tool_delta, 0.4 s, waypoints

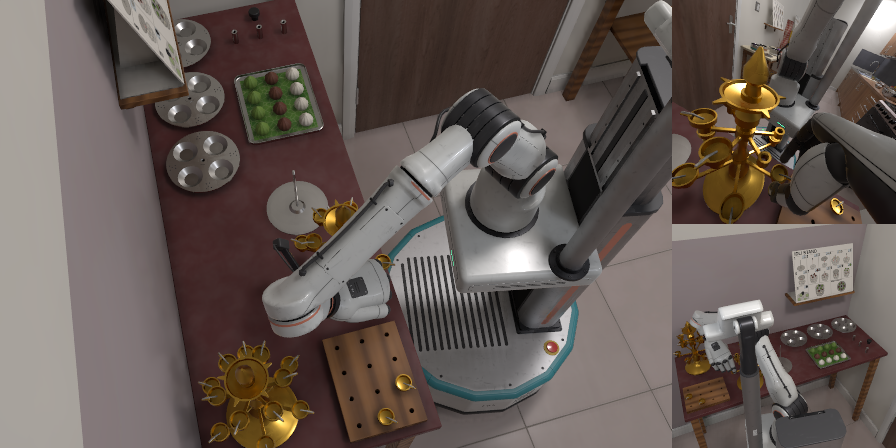R 34 1207 501, -6 96 26, 94 -3 33, 21, tips 21 37 177, 22 97 178, 9 61 103, -14 57 93, -30 56 82. Base. Camera 1358, 0 88 47, 100 0 0

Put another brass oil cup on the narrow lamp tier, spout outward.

R463507490503497487501t500500500i500499500m500501503r500500501l501499502
